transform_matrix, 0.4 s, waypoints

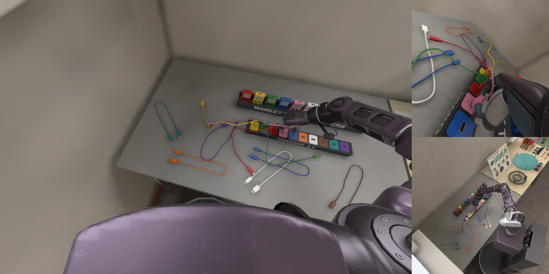R 446 -325 844, 5 2 -100, 30 95 4, 6, tips 14 25 91, 16 50 93, 5 38 53, -8 36 47, -18 35 43. Base. Head 0 63. Camera 113 -4 1432, 45 0 -89, 0 -100 0
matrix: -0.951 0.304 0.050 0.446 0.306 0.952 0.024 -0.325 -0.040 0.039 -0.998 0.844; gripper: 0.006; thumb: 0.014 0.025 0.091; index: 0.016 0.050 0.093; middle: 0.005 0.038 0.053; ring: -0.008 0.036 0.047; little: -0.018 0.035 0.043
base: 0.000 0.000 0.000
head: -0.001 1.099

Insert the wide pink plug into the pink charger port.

matrix: -0.953 0.300 0.049 0.448 0.302 0.953 0.024 -0.326 -0.040 0.038 -0.998 0.841; gripper: 0.000; thumb: 0.017 0.046 0.079; index: 0.020 0.030 0.078; middle: 0.005 0.038 0.054
head: 0.002 1.098
